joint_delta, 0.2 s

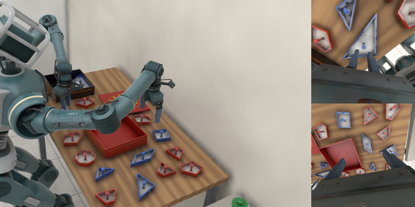R joints 118 51 -101 80 -75 104 -151, 499 -334 241, 0 1 -100, 0 -100 -1, 110. L joints 117 29 -111 135 -77 69 39, 274 82 85, 0 0 -100, -87 -49 0, 26. Torso joints 300. Base. Camera -200 -1360 1103, 48 68 -55, 85 -52 9

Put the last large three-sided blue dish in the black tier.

L487492489499479492510500 B500500500
